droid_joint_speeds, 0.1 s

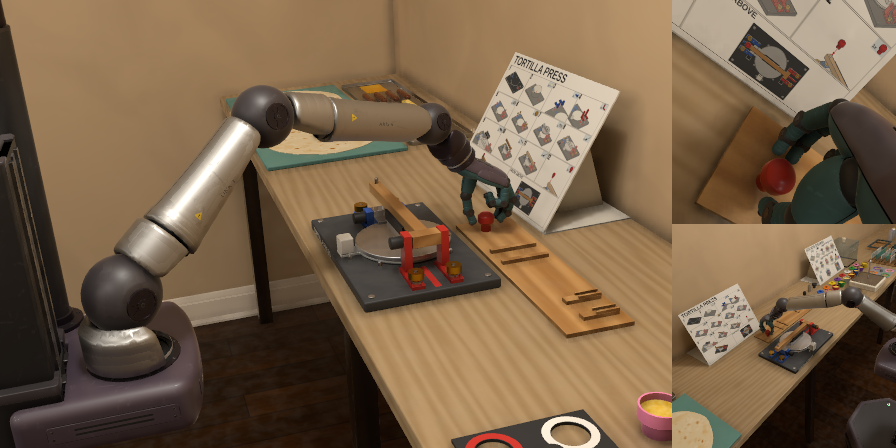R joints -30 56 -13 49 -6 42 28, 749 272 38, 0 0 -100, 100 0 0, 39, tips 15 20 124, 24 73 125, 6 73 125, -10 40 66, -21 39 60. Torso joints 580. Base. Camera 127 -1145 682, 20 90 -39, 97 -25 -7

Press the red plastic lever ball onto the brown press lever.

[0.00, 0.00, 0.00, 0.00, 0.00, 0.00, 0.00, 0.67, 0.001, 0.012, 0.000, 0.000, 0.000, 0.000, 0.000, -0.010, 0.000, 0.000, 0.000, 0.000, 0.000, 0.000, 0.000, 0.000, 0.000, 0.000, 0.00]
